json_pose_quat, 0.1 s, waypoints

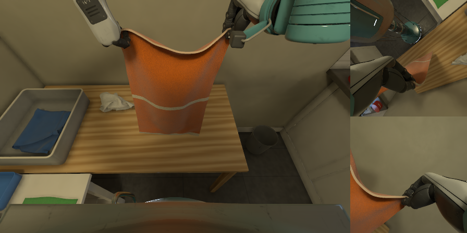R 481 -133 663, 51 8 -85, 84 12 52, 0, tips 16 38 125, 22 50 125, 3 46 125. L 476 137 656, 79 -7 -60, 59 32 74, 0, tips 14 -38 125, 22 -47 125, 3 -50 125. Base. Head 0 54. Camera 87 0 848, 58 0 -81, 0 -100 0
{"right": {"position": [0.481, -0.133, 0.663], "rotation": [0.175, 0.629, 0.729, 0.206], "gripper": 0.000, "thumb": [0.016, 0.038, 0.125], "index": [0.022, 0.050, 0.125], "middle": [0.003, 0.046, 0.125]}, "left": {"position": [0.476, 0.137, 0.656], "rotation": [0.381, 0.536, 0.717, 0.232], "gripper": 0.000, "thumb": [0.014, -0.038, 0.125], "index": [0.022, -0.047, 0.125], "middle": [0.003, -0.050, 0.125]}, "base": [0.000, 0.000, 0.000], "head": [0.000, 0.949]}

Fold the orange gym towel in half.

{"right": {"position": [0.480, -0.135, 0.663], "rotation": [0.178, 0.618, 0.736, 0.212], "thumb": [0.019, 0.070, 0.111], "index": [0.019, 0.029, 0.115], "middle": [0.005, 0.039, 0.121]}, "left": {"position": [0.478, 0.138, 0.662], "rotation": [0.372, 0.554, 0.702, 0.246], "thumb": [0.018, -0.069, 0.110], "index": [0.018, -0.028, 0.115], "middle": [0.005, -0.041, 0.121]}, "head": [-0.005, 0.939]}
